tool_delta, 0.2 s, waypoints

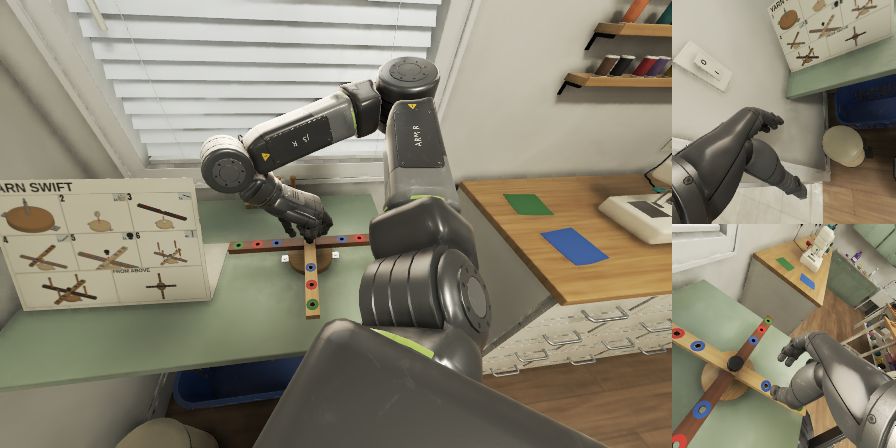R -54 375 369, 0 99 11, 99 -2 16, 39, tips 15 20 124, 24 74 125, 6 74 125, -10 40 66, -22 39 59. L -481 342 -166, 1 100 0, 61 0 -79, 96, tips 15 12 123, 21 -106 124, 4 -106 125, -13 -107 122, -28 -104 102. Base. Head -62 43. Camera 1384, 3 69 72, 100 -4 0

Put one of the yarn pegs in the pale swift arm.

R557496509500501494504t500497500i500502500m500502500r500500500l500500500 L500500500500500500500 B500500500
